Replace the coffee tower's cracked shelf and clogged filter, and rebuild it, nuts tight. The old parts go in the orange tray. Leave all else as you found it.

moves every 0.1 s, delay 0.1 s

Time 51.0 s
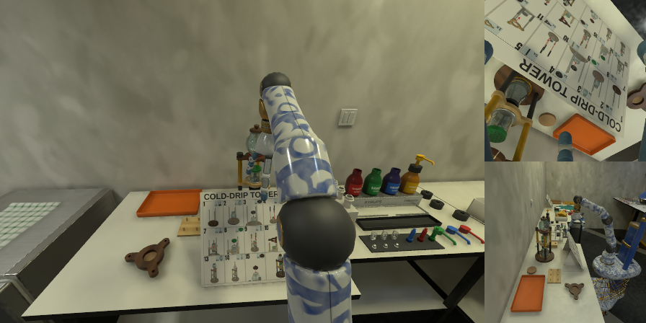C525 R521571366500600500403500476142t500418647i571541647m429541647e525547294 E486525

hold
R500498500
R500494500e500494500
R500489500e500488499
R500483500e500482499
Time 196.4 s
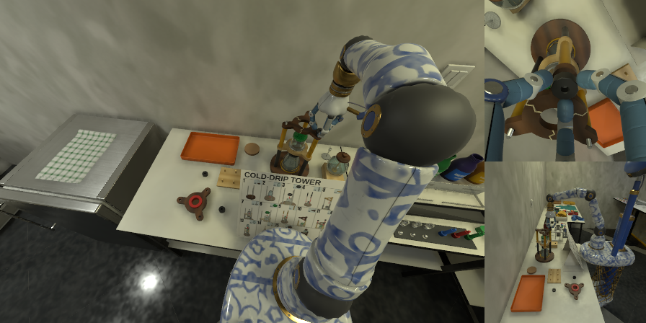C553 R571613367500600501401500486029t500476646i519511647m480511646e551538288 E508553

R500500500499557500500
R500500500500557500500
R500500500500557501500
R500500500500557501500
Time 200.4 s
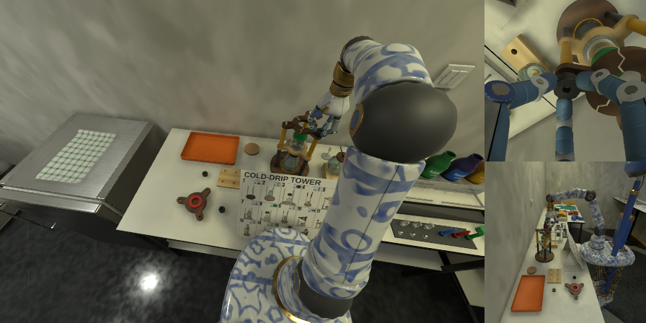C553 R572613367500600500467500595021t500483646i517511646m484508646e548538290 E508553

R499498500500442500500
R498498500500442500500
R498499500501443500500
R498499499501443500500
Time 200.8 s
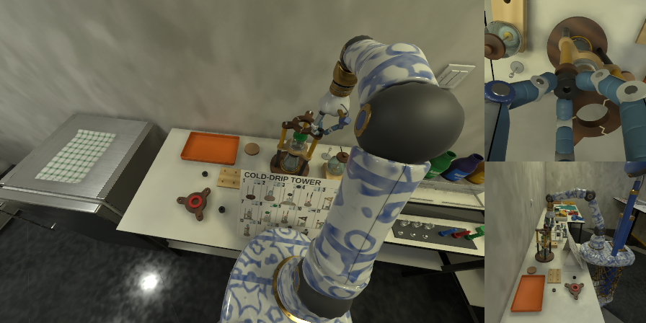C553 R572613367500600500408500539021t500483646i517511646m484508646e549538289 E508553

R498498499500443500500
R499498499500442500500t500516492i481486488m522494488
R499498498500442500500
R499498498500442500500
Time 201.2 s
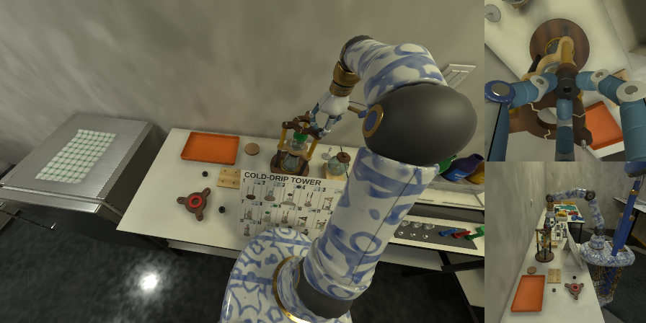C553 R572613367500600500410500457021t500483646i517510646m484509646e552538288 E508553

R499499498500457500500
R500498498500480500500
R500498498
hold
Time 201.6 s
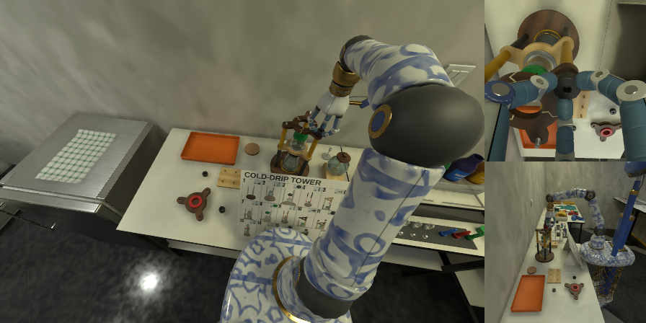C553 R571613367500600500441500419021t500483646i517510646m484509646e553538288 E508553

R500499499500500500500
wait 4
R500500499500500500500
hold
hold
hold
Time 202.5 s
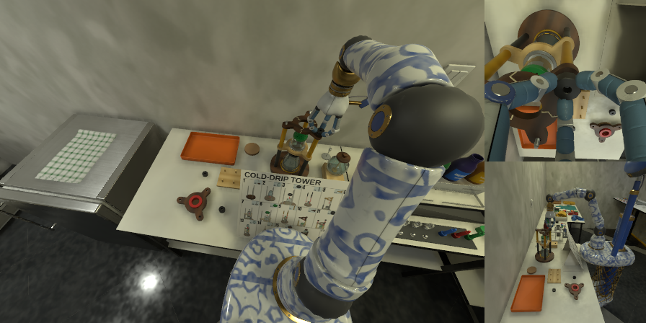C553 R571613368500600501441501419021t500483646i517510646m484509646e553538288 E508553

R500499499t500510495i487491493m514495493
R500499498500502500500t500502499i497498499m504499499
R500498498500510501500t500499500i501500500m499500500
R500498498499528501500t500499500i501501500m499501500
R501499498499545501500t500499500i501502500m499501500
R500500499500552500500t500499499i502502499m499502499
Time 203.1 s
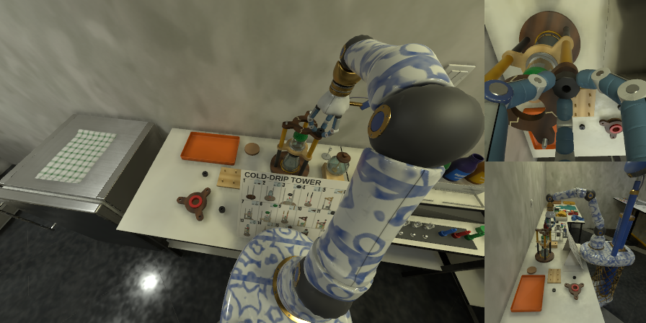C553 R571613367500600501433500426025t500480647i519510646m483509646e553538288 E508553

R500500499500554500500t500495499i504502500m496503500
R500500500500554500500t500494499i503501500m494503500
R500500500500554500500t500496500m495502501
R500500500500553500500m498501500
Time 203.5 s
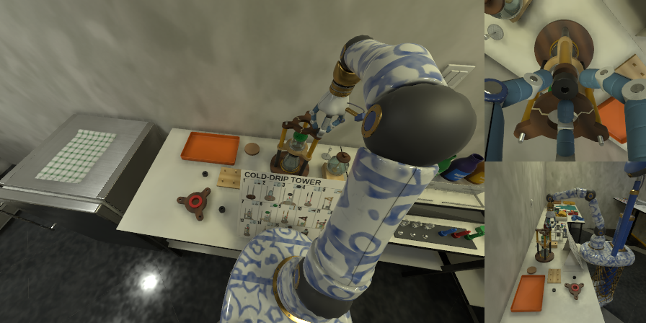C553 R572613367500600500400500501033t500475646i522513646m479512646e551538288 E508553

R500500500500553501500
R500500500500553501500m501500500
R500500500499553501500
R500499500499553500500
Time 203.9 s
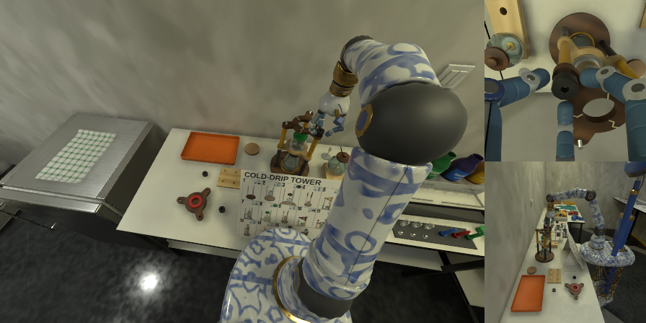C553 R571613367500600501429499571036t500474646i522512646m477513646e549538289 E508553

R500500500500554500500
R500500500500554500500
R500500500500553500500
R500500500500553500500
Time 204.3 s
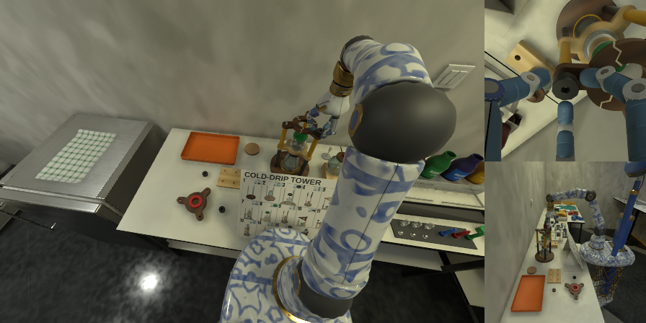C553 R571613367500600500499500600036t500474646i522512646m478513646e547538290 E508553

R500500500500553501500
R500499500500553501500
R500499500499553500500e491501503
R500500500499554500500
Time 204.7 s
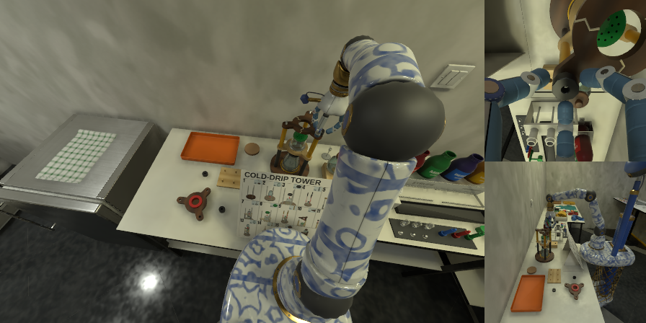C553 R571613367500600500569500572036t500474646i522512646m478513646e545538290 E508553

R500500500500553500500
R501500500500553500500
R500500499500553500500
R500500500500553500500
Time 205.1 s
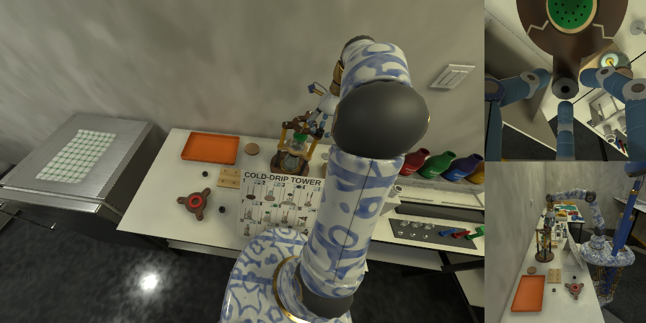C553 R571613367500600500600500502036t500474646i522512646m478513646e542539292 E508553

R500500500500553500500t500503500i498499500m503498500
R500500500500553500500t500504500i497498500m504498500
R500500500499547500500t500504500m504497500
R500500500499528500500t500505500i497498500m504497500
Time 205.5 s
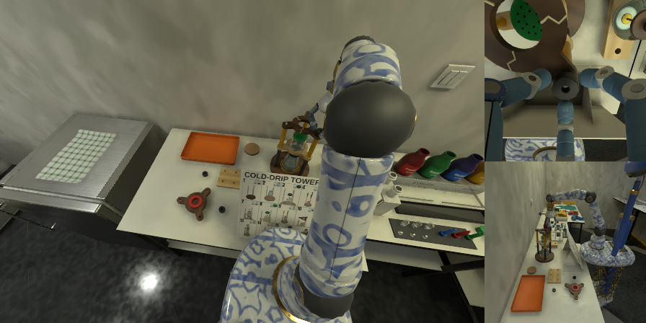C553 R571613367500600500573500432032t500476646i521512646m480512646e539539292 E508553

R500500500500503500500t500504500i497498500m504497500
R501499499501475500500t500505500i497498500m504498500
R501499499501456500500t500502499i499500499m502499499
R501500500500447500500t500508496i491495495m510496495
